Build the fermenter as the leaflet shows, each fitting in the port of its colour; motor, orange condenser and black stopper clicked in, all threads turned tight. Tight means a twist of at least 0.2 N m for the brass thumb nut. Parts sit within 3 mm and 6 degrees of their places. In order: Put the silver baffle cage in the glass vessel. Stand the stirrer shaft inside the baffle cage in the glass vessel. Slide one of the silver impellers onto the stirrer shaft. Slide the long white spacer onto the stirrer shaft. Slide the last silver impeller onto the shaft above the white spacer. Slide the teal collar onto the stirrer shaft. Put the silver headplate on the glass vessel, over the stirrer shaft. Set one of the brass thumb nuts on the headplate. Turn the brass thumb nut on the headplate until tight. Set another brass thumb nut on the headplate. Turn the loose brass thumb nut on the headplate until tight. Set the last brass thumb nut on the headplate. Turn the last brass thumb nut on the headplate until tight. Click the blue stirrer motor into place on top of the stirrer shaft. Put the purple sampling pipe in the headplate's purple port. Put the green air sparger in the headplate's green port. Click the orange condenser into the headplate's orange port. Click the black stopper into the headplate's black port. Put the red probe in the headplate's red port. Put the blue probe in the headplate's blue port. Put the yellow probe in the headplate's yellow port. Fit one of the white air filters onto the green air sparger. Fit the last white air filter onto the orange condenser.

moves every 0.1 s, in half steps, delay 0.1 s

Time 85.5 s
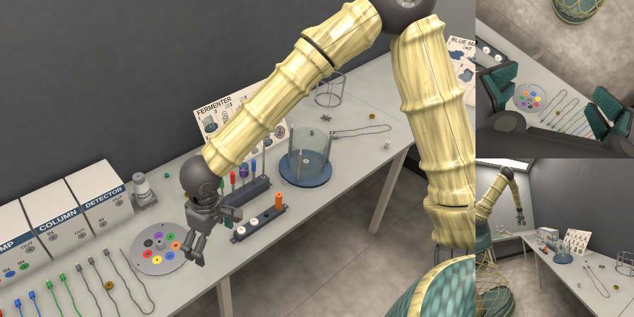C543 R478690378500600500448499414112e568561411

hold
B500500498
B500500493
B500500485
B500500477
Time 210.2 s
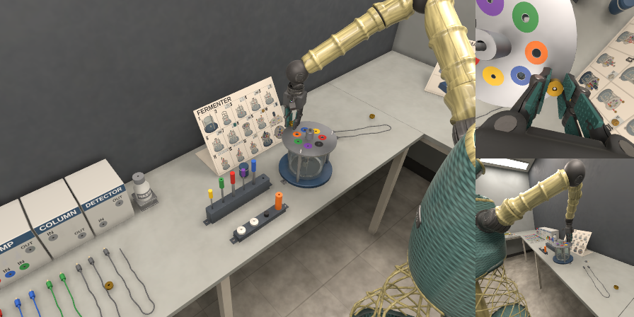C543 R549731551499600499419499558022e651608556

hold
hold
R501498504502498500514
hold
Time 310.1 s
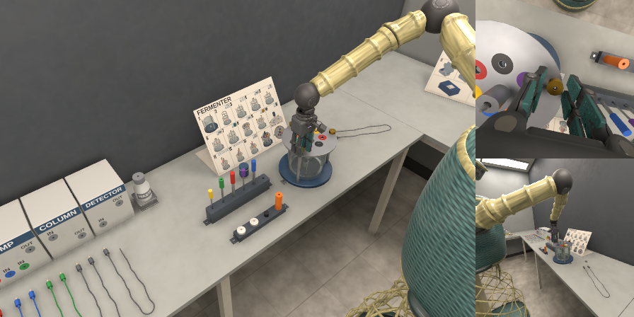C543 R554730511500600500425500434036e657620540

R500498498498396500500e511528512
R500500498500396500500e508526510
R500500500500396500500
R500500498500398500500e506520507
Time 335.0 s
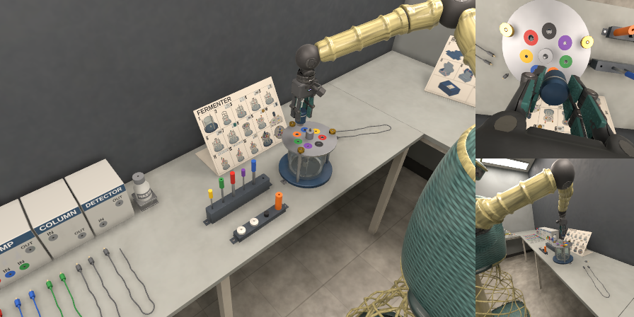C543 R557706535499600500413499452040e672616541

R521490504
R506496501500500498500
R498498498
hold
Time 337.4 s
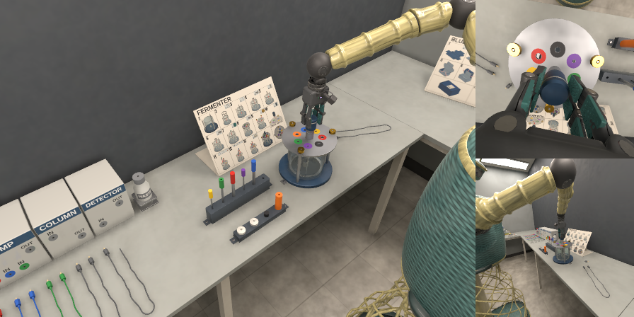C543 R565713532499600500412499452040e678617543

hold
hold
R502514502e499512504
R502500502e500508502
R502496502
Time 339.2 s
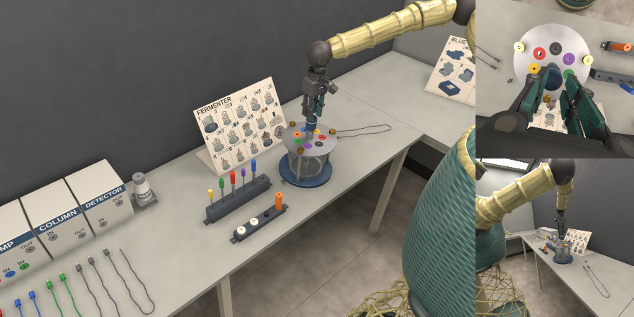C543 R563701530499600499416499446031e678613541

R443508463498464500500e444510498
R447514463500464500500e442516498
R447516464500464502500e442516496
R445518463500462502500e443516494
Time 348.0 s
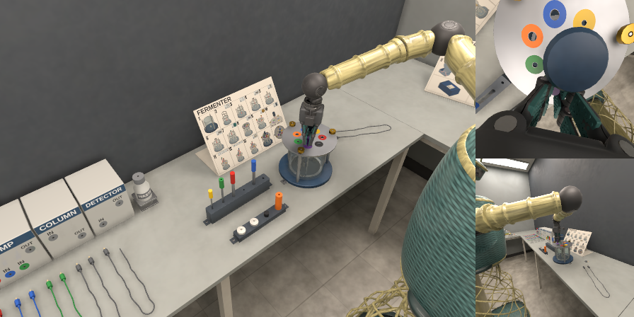C543 R562727520501600499595499469009e674644549

R500508498
hold
R500500500
hold
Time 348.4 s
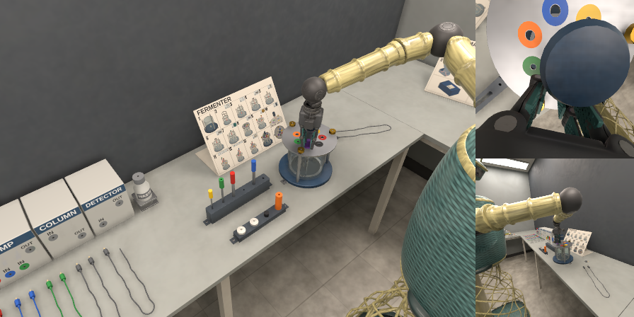C543 R561730519501600499595499470022e674645549

hold
hold
R500476498
R500448498e508482498
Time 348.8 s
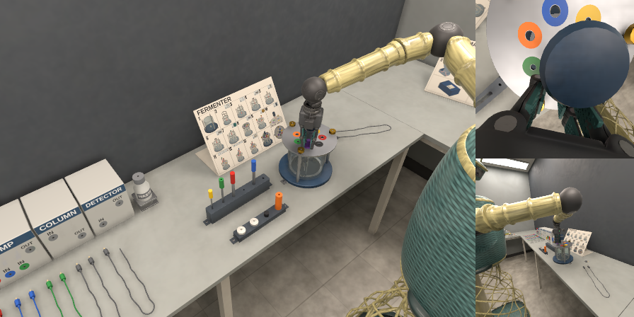C543 R562729520501600499595499469022e674645549

R500428500e512474497
R500422500e509464494
R498418498e507458492
R493420495500502500512e500462492
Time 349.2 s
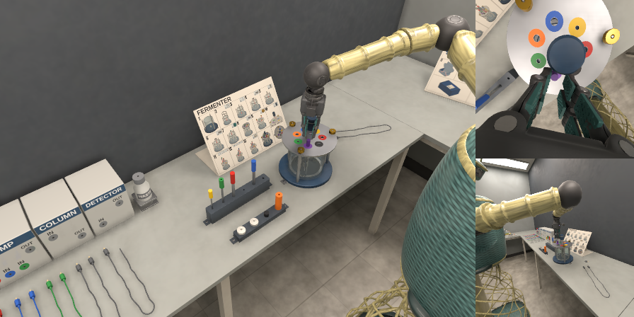C543 R562713520501600500595499469022e676639548

R469434482500508500500e473466490
R442454468500516500500e440474487
R418484454500522498500e412484482
R407508449500524500500e399494479
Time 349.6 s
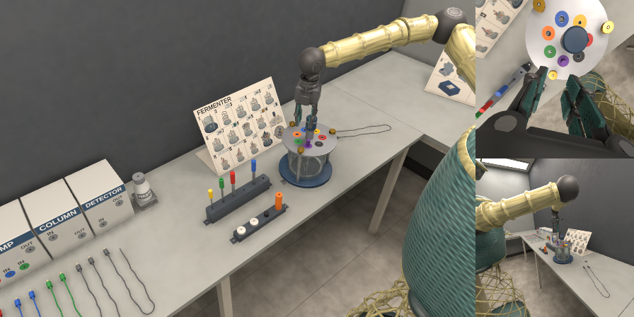C543 R553701515500600499592499461034e670631546

R406520447500524500500e396500476
R408522446500526502500e397502471
R408526446500526502500e399508467
R406526445500526502500e402506462
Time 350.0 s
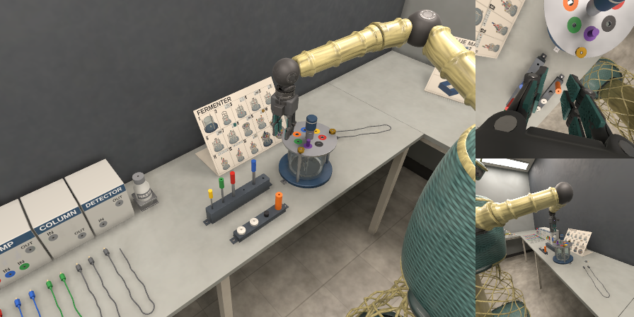C543 R532705504501600499583499444034e647631541

R406524447502526502500e401512458
R406522447502524502500e406510455
R408522446500524502500e407512451
R408522446500526502500e411516448
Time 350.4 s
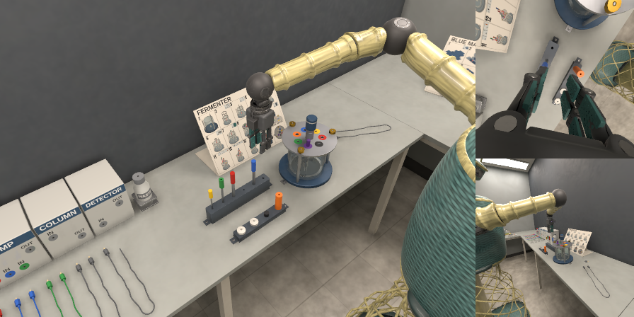C543 R511710492501600499571499430034e625633532

R406524447500526502500e412520444
R407524449500526502500e413522439
R411522450502524502500e421522438
R420520454502522502500e427522438
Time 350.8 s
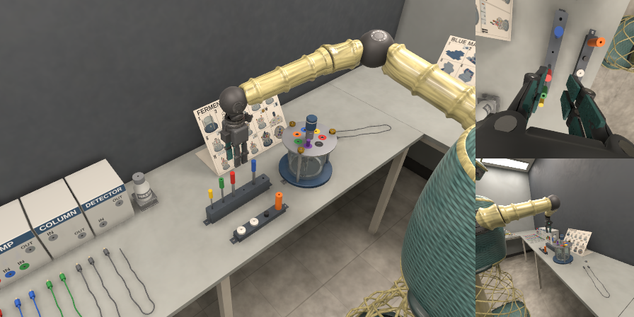C543 R491715481501600499556499417034e604637520

R437514465500518502500
R458510476500512502500
R479506490
hold
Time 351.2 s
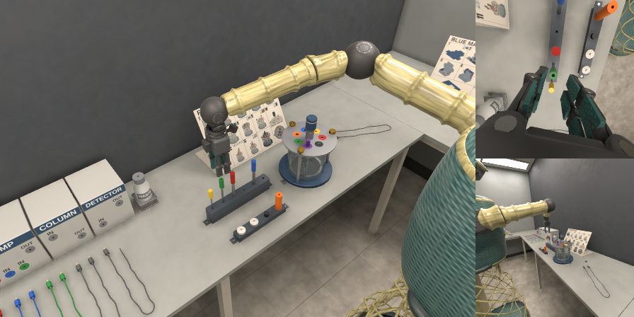C543 R478718474501600500546499411034e591640508

R500500502500500502500
hold
R500502500
R500518502
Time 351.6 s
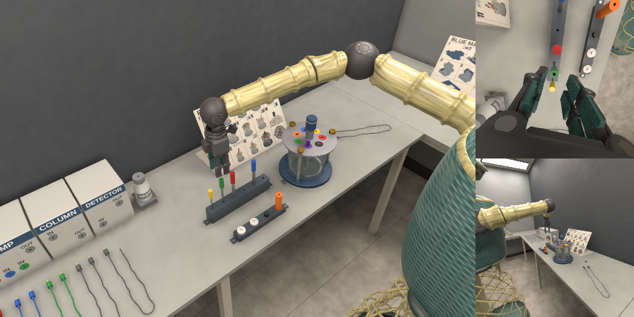C543 R478718474500600500546500411034e591640508

R501536504500500502500
R500548502e499530506
R500552502e497534505
R500554502e496528501
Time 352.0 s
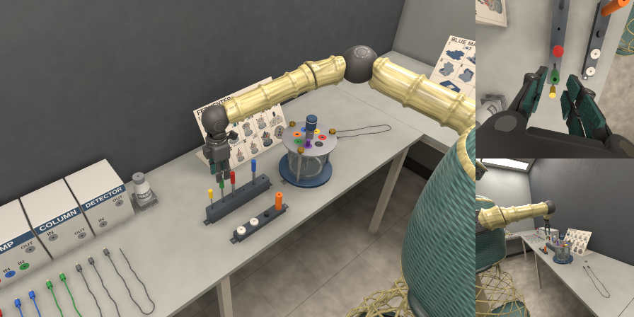C543 R478726475500600500546500411034e591644508

R502548500e496528501
R502528498e498516500
R500508500
hold
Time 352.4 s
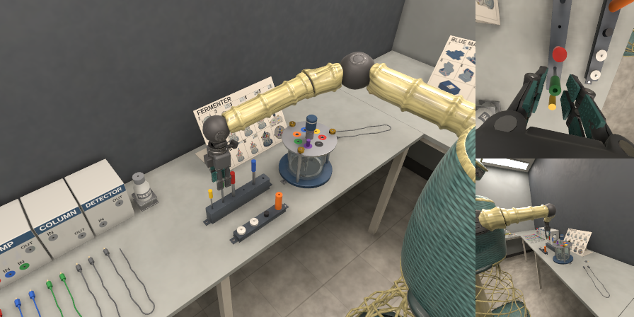C543 R478735475500600500546500411034e590650509

R500498500500500500466
hold
R500500500
hold
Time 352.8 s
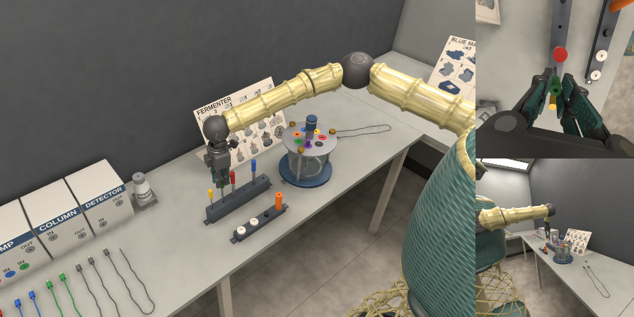C543 R478735475500600500546500411014e590649508

hold
hold
R500480498
R500458498
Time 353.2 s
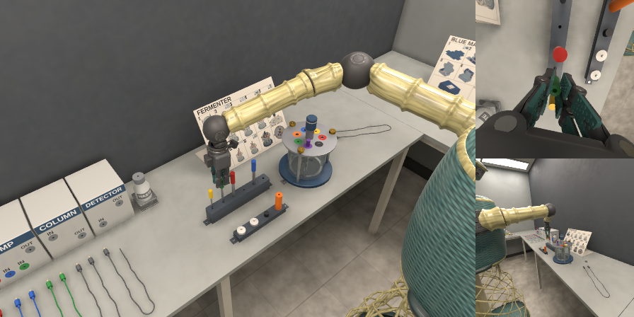C543 R478734475500600500546500411013e590649508

R500438500e506468501
R500428500e509468502
R500424502e508464500
R500424502e508462498
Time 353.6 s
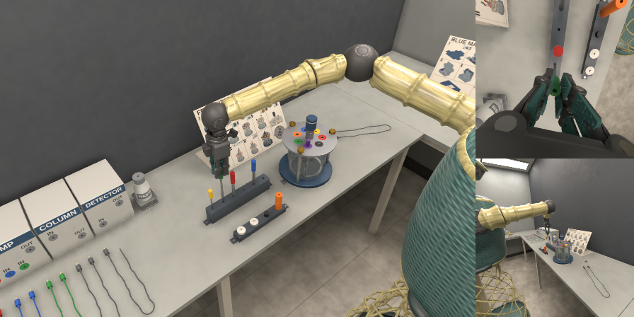C543 R478720475499600500546500411013e591643509

R500426500e507462496
R500426498e505464495
R500426498e505462493
R500426500e507462492
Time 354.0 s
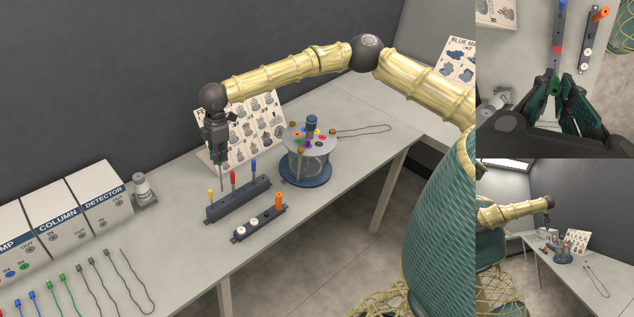C543 R478704475499600500546500411013e593635508

R500424500e504464491
R505428503e507466494
R527436519500502500500e528464514
R551446538e551466538
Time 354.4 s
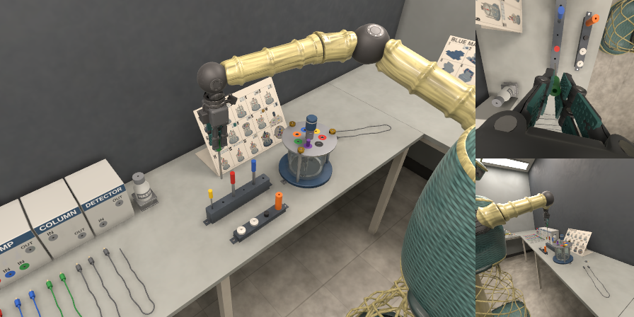C543 R479688476499600500546500411013e594626506

R576466557e570476558
R588490565500502498500e582486566
R589502569e586492565
R588506567500502498500e587494561
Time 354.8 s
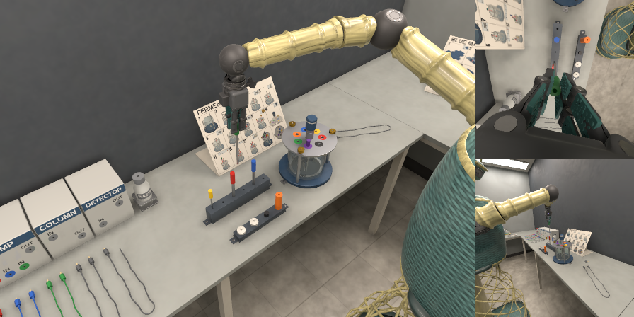C543 R496682488499600500544501410013e609621518

R590506566e589500558
R592506566500502498500e590502554
R590506566e590502548
R588506567500502498500e591502543
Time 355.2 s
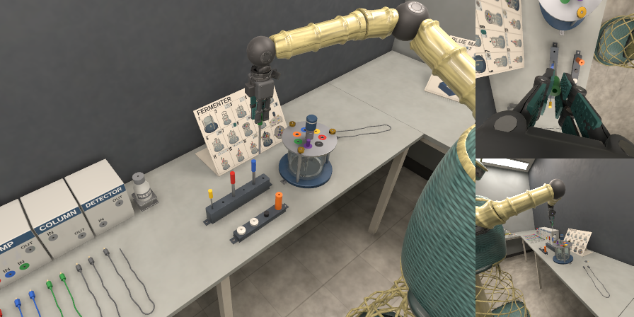C543 R516683502499600500543501410013e629620530

R590506566500502498500e595504541
R590504566500502498500e592506535
R586506563500502498500e588508530
R576504557500502498500e581506523
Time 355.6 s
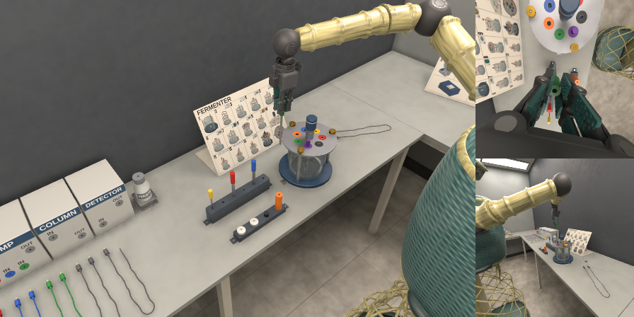C543 R536684516499600500542500409013e651621539

R559502544e563506517
R541502530e545504511
R519502514e519502504
R505500503
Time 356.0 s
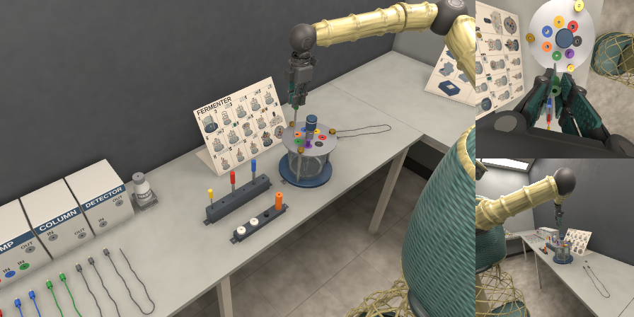C543 R548685525500600500541500409013e665622543

hold
hold
R511508504
R521516510
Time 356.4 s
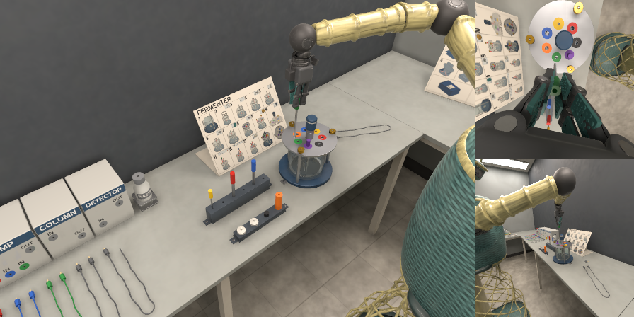C543 R548685525500600500541500409013e666622543

R523520509
R518522508
R507522505
R500522500e503516505
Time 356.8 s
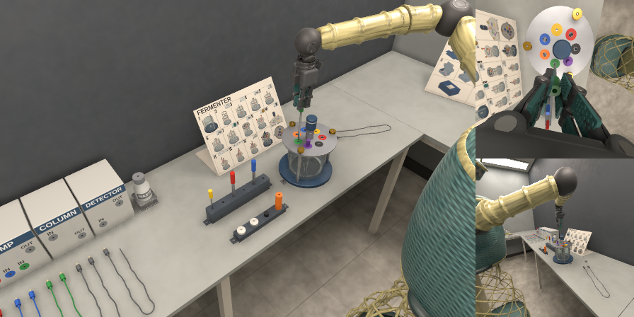C543 R553690527500600500541500409013e671624544

R500520498
R500522498
R500532498
R500548498e497524507
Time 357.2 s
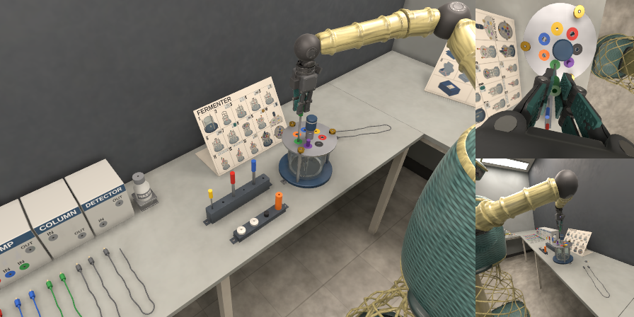C543 R553695527500600500541500409013e670626545

R500566500e500536510
R500580500e494540510
R500588500e494542510
R500584498500500502500e493538508
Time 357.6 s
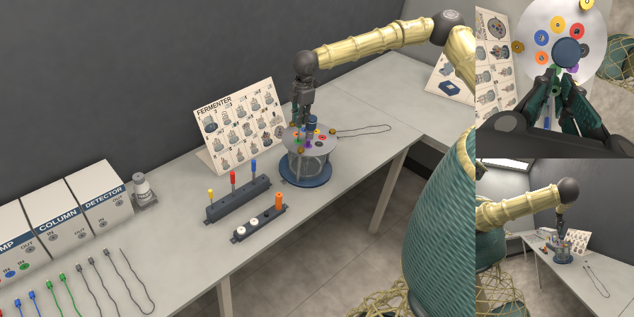C543 R553711527500600500541500409013e669633547

R500570498e495532505
R500552498e495524503
R500532500e497518503
R500520500500500500512e500508502
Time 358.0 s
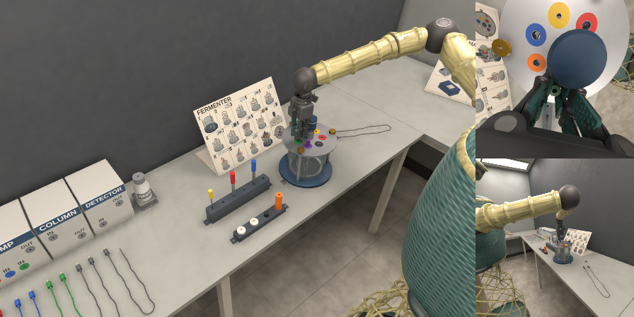C543 R553725527500600500541500409013e668641548

Re498504500
R500502498
hold
hold
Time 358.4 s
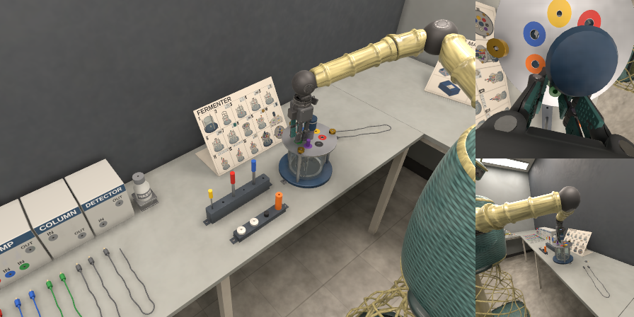C543 R553727527500600500541500409025e667642548

hold
hold
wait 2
R500478500
R498456500
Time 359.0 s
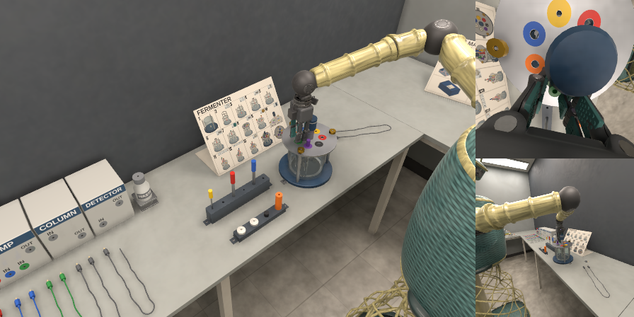C543 R553727527500600500541500409025e667642548

R498438500e509470496
R500430498e509472496
R500424500e509468494
R499428494500502498517e500466492
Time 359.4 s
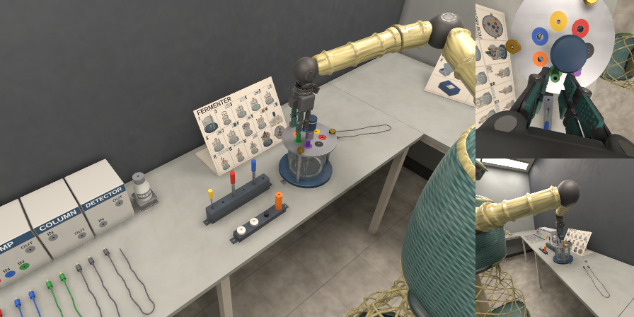C543 R553713527499600500541500409025e669636547

R487454470500512498500e486472491
R477486442500522500500e465480489
R470522427500528500500e451496490
R467546423500532500500e443506490
